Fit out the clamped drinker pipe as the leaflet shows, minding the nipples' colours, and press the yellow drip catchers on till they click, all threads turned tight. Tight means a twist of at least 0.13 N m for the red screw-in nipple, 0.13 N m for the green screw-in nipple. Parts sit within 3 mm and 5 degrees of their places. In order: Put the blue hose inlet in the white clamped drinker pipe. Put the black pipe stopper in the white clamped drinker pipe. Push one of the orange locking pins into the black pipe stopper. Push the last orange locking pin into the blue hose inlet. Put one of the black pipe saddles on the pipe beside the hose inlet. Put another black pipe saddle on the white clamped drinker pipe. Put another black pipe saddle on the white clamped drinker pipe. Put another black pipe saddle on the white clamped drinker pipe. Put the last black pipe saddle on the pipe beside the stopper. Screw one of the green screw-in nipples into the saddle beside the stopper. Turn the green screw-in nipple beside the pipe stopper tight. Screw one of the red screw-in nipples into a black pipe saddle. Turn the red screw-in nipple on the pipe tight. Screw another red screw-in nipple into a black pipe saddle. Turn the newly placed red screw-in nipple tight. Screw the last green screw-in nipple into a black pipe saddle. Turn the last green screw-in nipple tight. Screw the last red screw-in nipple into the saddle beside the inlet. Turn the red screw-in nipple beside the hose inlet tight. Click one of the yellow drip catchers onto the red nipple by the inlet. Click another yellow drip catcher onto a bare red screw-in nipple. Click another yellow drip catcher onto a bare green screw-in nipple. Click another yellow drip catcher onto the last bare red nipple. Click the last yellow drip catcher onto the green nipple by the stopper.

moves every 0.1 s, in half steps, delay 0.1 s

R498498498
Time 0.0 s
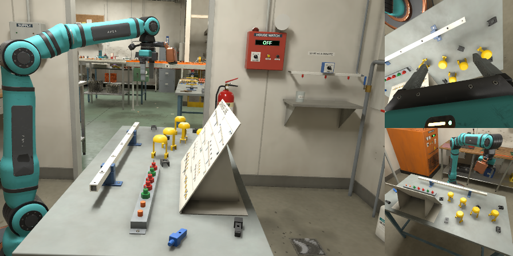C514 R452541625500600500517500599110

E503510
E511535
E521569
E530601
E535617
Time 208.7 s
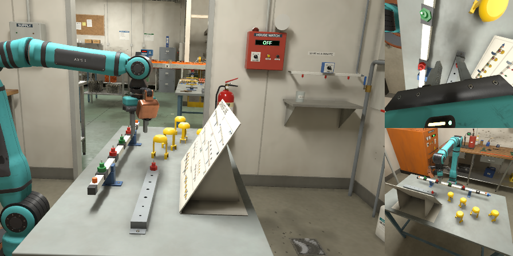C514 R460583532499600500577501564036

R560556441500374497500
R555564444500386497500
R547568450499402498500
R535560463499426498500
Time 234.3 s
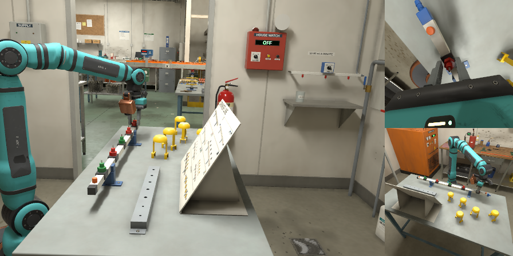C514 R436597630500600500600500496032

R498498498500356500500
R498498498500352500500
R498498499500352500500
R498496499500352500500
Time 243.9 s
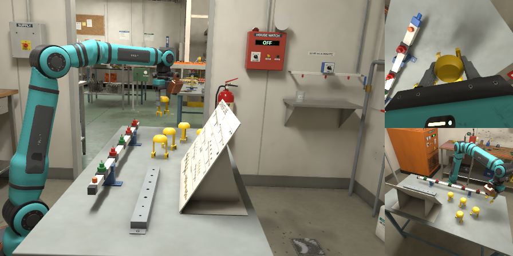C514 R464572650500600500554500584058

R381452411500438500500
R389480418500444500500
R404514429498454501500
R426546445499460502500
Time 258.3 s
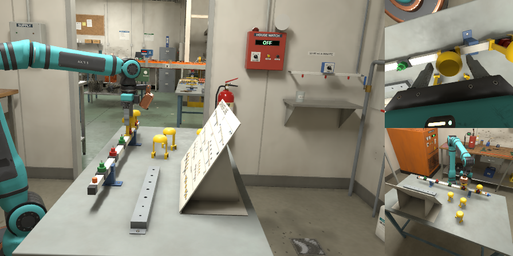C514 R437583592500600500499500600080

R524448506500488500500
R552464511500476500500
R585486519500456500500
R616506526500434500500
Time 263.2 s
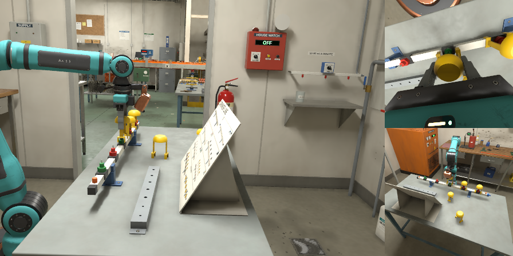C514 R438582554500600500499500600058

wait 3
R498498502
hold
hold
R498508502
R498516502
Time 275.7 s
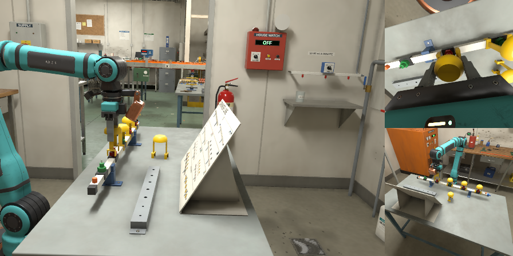C514 R438583517500600501499499600058

R498520500
R498518500
R498516500
R498510500
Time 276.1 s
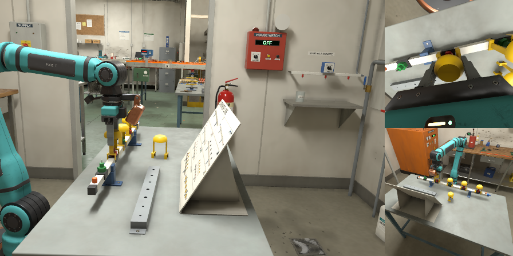C514 R438586517500600501499499600058

hold
hold
hold
R498510500
R498520500
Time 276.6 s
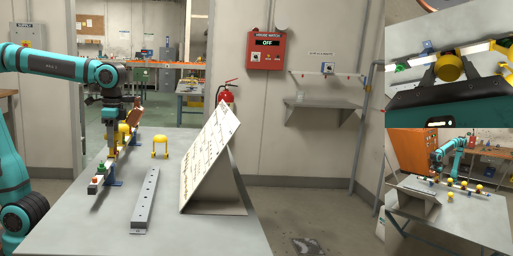C514 R438587517500600501499499600058

R498528502
R498528502
R498528502
R498532500
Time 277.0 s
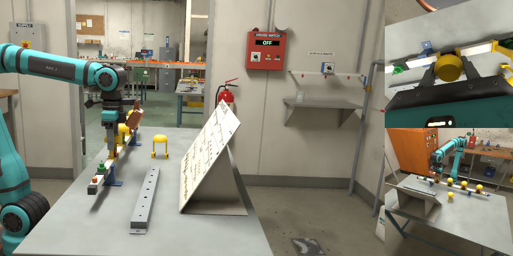C514 R438590517501600500499500600058

R498534500
R498532500
R498524500
R498514500
R498504500
R498496500
hold
hold
R498494500
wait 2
R498494500500500500522
hold
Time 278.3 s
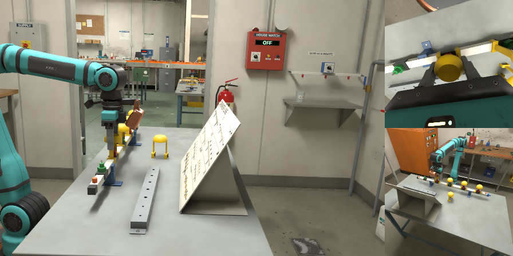C514 R438590517501600500499500600058

hold
R498498502
hold
hold
R498492500
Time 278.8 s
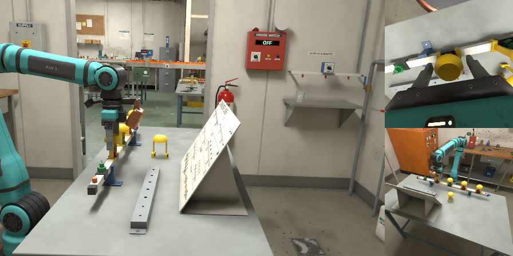C514 R438589517501600500499500600080

R498480500
R498464500
R496448500
R498440502
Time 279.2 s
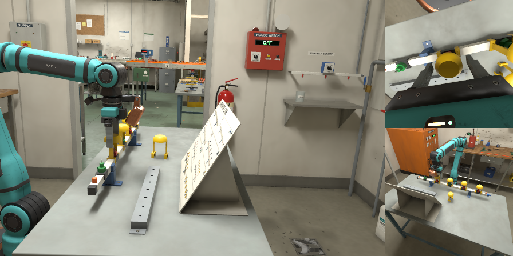C514 R438585517501600500499500600080

R500436504500496500500
R510444518500490500500
R523452538500478502500
R544462567500462500500
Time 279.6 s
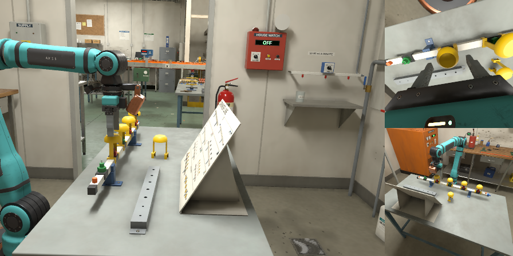C514 R439576519501600500494500600080

R561474594500442500500
R576482613500424500500
R583494626500406500500
R589502632502394501500
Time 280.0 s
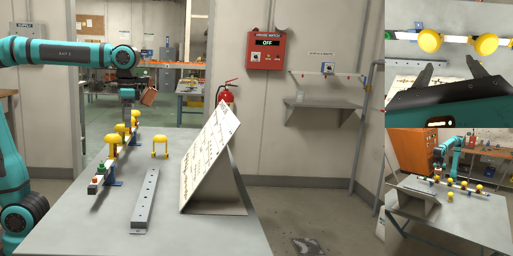C514 R450572535500600499458500591080

R589514636502388501500
R588526635502390501500
R585540630501396499500
R574554612502410499500
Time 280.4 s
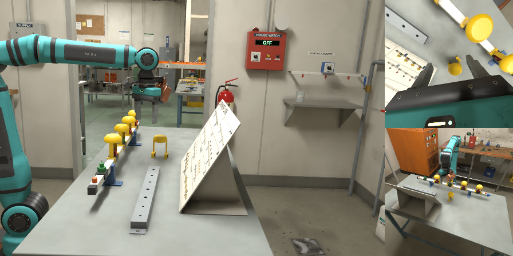C514 R465576557499600499414500550080

R558566589502428499500
R539568562502448499500
R521560535502468499500
R508540517502482500500
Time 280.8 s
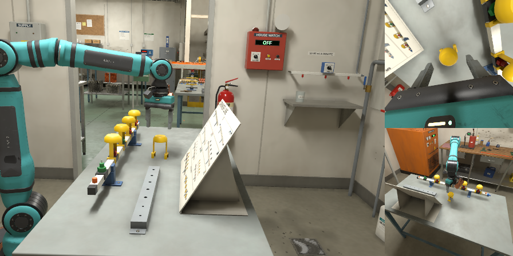C514 R473586569500600499402500518080

R501520504
hold
hold
hold
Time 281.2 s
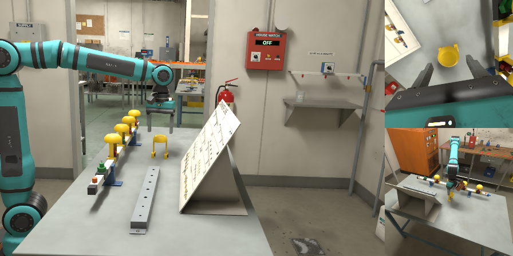C514 R473589570500600500401500515080

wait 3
R498498498
hold
hold
R498512498500498500500
R498530498
R498554498
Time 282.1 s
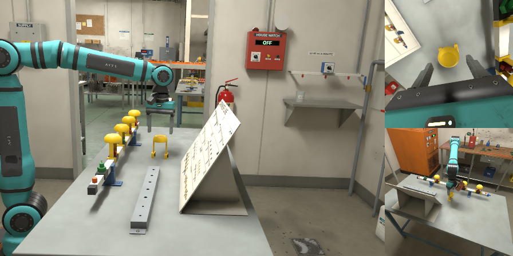C514 R473591569500600500401500514080

R500568500500498500500
R498564500
R498550500
R498528498
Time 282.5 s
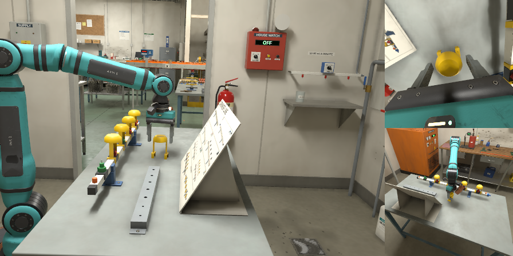C514 R474601570500600500401500513080

R498512498500500498460
R498502498500500498460
R498500498500500500460
R498498498502500500490
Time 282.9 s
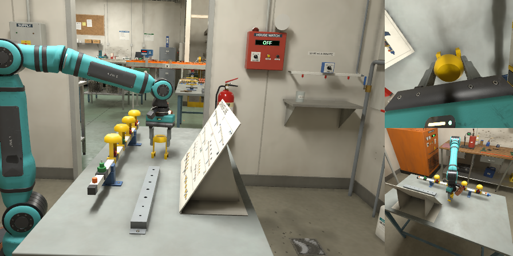C514 R473603569500600500401500513058

R498496500502500500490
R498484500500500500490
R498466498500502500500
R494438487500510500500
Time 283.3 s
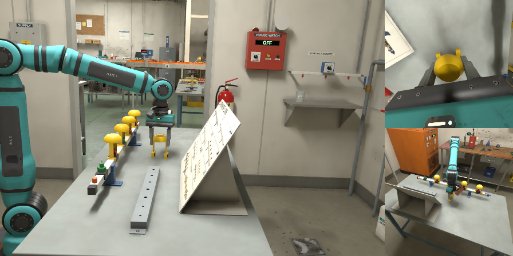C514 R473601570500600500401500513058

R488414471500524500500
R475394441500544500500
R461388409500562500500
R452390382500578500500
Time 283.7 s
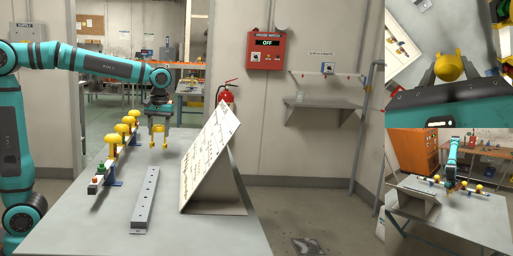C514 R471587562500600501405500533058

R445400365498590501500
R442412355498600501500
R438422347498604501500
R436432344497604500500
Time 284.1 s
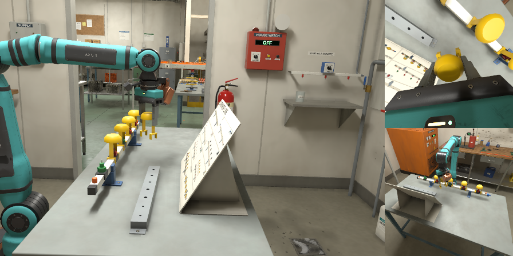C514 R462572540500600501435499576058

R436438342497600500500
R436450339497592501500
R435460337497580501500
R433476335498558501500
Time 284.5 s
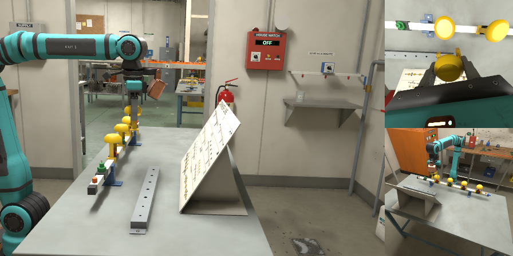C514 R451563511500600501487499599058

R433494335498536502500
R436522347498518500500
R445550363
R457580395
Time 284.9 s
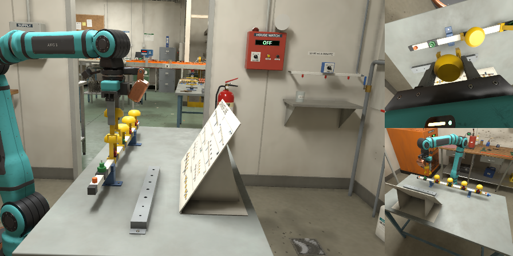C514 R442565489501600501498499600058

R469598425496500502500
R483594458
R490574478
R494544492
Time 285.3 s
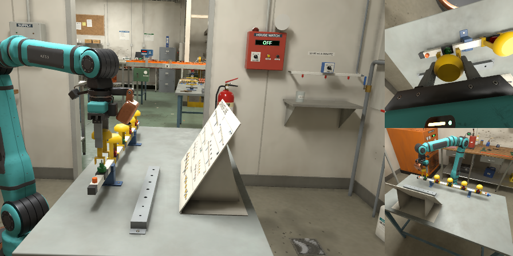C514 R439579480500600500499500600058

hold
R498506500
hold
hold
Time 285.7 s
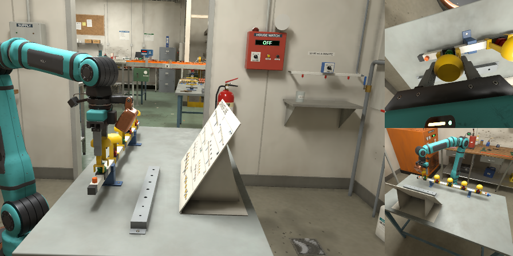C514 R438582479500600500498500600058

hold
hold
R498498502
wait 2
R498506502
R498516504
R498520504
R500520502
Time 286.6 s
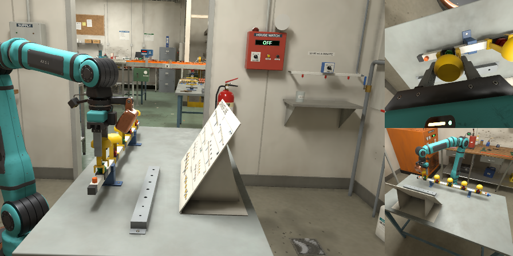C514 R438584480500600500498500600058

R500518500
R498516500
R498510500
hold
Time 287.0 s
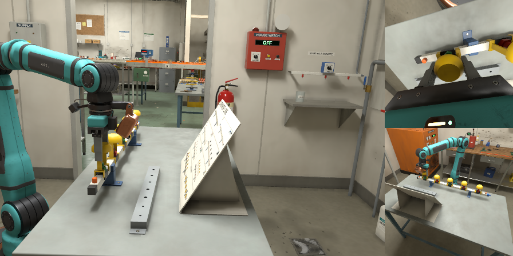C514 R439587480500600500498500600058

hold
hold
R498510502
R498520502
R498528502
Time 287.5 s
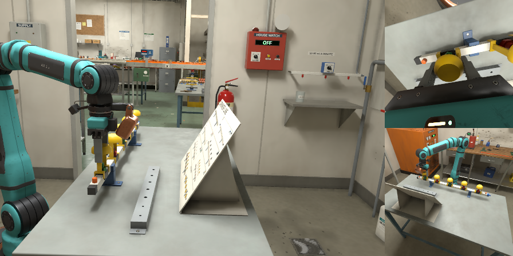C514 R438588480500600500498500600058

R498528500
R498528502
R498532502
R498534502
R498532502
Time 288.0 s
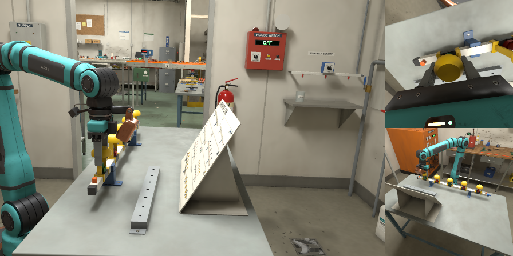C514 R438590480500600500498500600058

R498524502
R498514502
R498506502
R498498502
R498496502
hold
hold
hold
R498496502500500500522
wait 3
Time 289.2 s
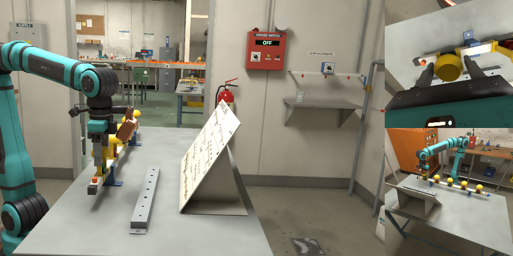C514 R438589480500600500498500600080

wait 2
R498490502
R498478502
R498460500
R498446500
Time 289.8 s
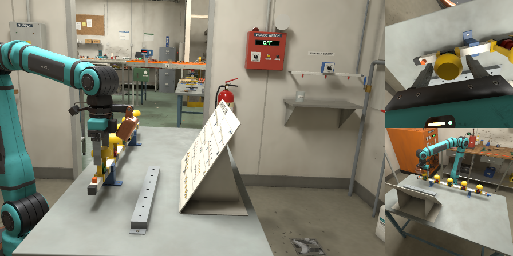C514 R438587480500600500498500600080

R498434502
R498426508
R496416528
R491404558
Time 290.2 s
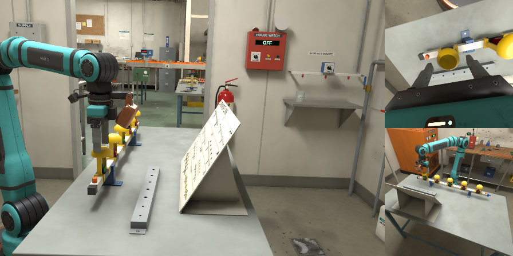C514 R438574482500600500498500600080

R484398592
R482396616
R480412622
R482432614
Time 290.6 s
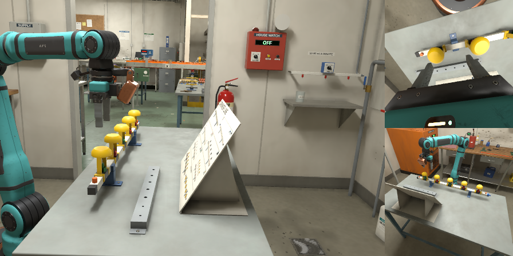C514 R436560497500600499498501600080

R484460592
R489488562
R493504534
R496508516
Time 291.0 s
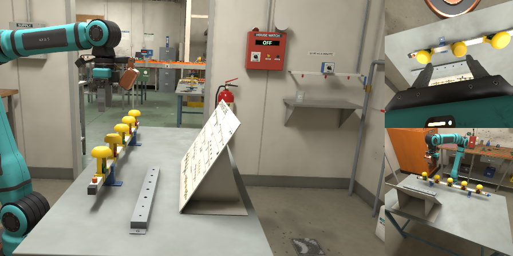C514 R434556509500600499498501600080

hold
hold
hold
hold
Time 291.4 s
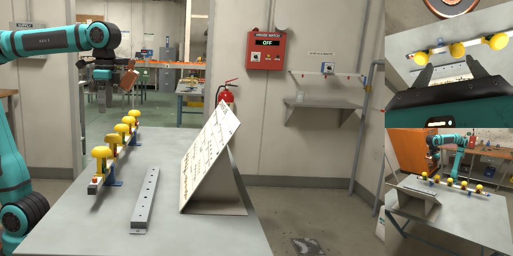C514 R434556510500600500498500600080

hold
hold
hold
hold
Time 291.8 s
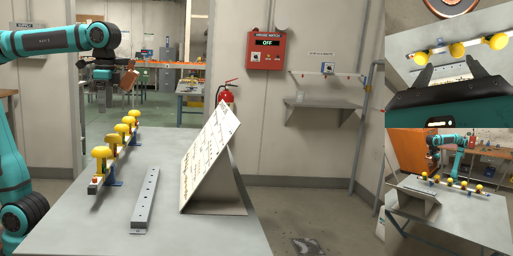C514 R434556510500600500498500600080

hold
hold
hold
hold
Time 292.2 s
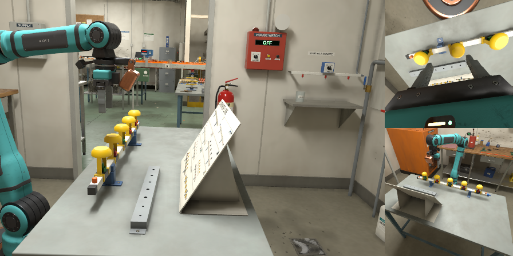C514 R434556510500600500498500600080

done
